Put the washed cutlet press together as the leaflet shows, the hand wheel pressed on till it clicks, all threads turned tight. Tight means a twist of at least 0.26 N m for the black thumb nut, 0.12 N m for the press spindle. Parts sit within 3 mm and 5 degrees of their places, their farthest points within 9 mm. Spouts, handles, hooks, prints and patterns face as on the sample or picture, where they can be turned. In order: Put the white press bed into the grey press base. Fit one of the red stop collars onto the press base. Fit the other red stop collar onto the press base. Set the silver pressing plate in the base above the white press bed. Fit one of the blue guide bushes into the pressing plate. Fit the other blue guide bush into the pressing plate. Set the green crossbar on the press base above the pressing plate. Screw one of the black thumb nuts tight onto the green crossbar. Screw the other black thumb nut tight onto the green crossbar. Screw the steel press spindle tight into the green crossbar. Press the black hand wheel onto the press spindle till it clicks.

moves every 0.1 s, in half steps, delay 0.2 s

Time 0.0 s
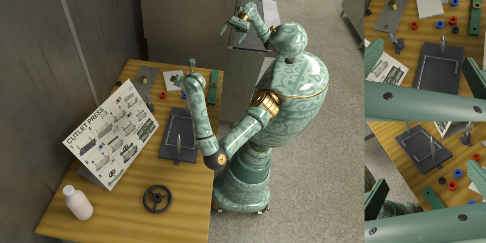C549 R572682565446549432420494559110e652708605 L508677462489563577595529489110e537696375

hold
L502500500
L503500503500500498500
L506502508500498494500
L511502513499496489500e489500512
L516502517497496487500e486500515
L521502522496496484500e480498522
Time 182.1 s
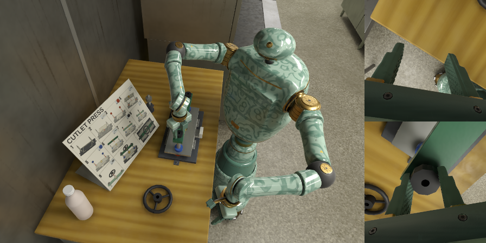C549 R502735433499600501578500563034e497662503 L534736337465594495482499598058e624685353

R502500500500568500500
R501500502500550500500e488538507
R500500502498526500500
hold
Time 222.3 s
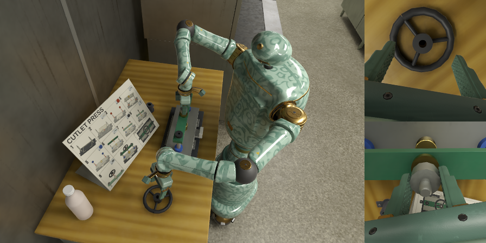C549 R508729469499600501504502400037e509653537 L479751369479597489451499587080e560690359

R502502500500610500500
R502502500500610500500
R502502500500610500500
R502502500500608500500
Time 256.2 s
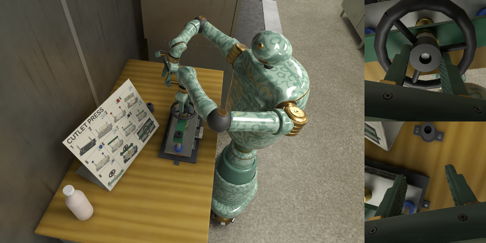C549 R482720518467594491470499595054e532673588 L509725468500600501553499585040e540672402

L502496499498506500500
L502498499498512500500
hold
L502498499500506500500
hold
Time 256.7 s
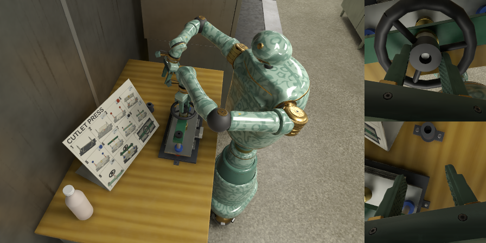C549 R482720518467594491470499595054e532673588 L509725468500600501556499583040e540671402

hold
hold
L500500498500502500516
hold
hold
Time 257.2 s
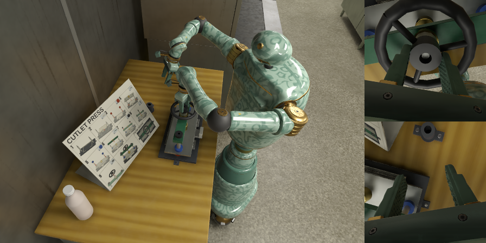C549 R482720518467594491470499595054e532673588 L509725468500600501557499582039e540671402

hold
L502496500
L502482500
L504464501
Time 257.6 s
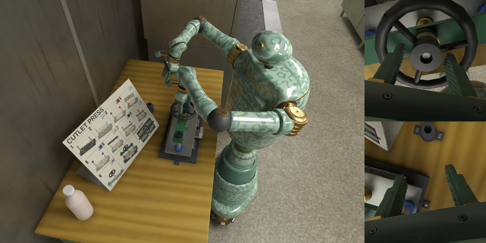C549 R482720518467594491470499595054e532673588 L509725468500600501557499582055e540671402

L511446497501500502500
L521432489502500507500
L543436478505500512500
L564448469508500518500
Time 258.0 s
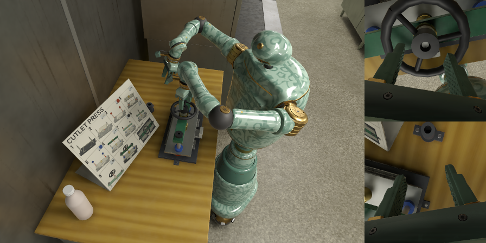C549 R481720518467594491470499595054e532673588 L511716467499600502558499582055e541667401

L573458465509500521500
L570464466510500519500
L554474473509500515500
L537484483506500510500
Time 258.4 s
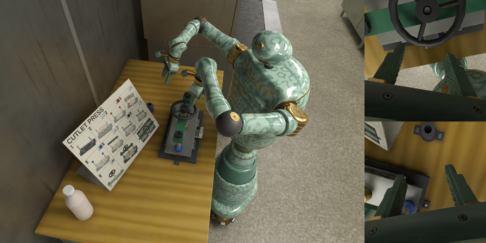C549 R482720518467594491470499595054e532673588 L524705461485599507557503582055e545661389

L521492491
hold
hold
hold
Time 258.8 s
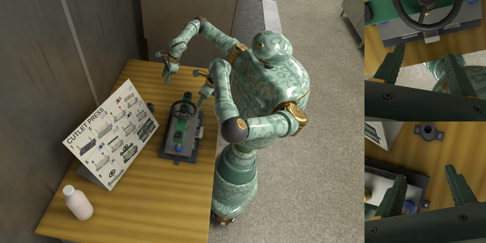C549 R482720518467594491470499595054e532673588 L531702457478597511557504582055e549660381

hold
hold
hold
hold
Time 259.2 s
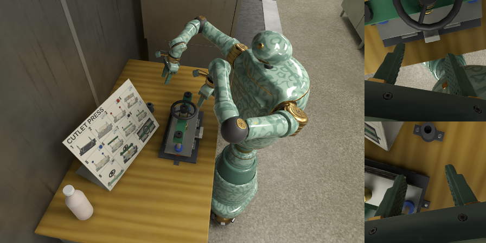C549 R482720518467594491470499595054e532673588 L531702457478597511557504582055e549660381

hold
hold
hold
hold
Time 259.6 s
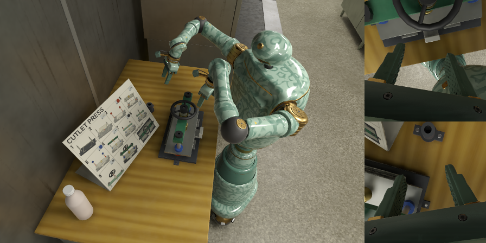C549 R482720518467594491470499595054e532673588 L531702457479597511557504582055e549660381

done
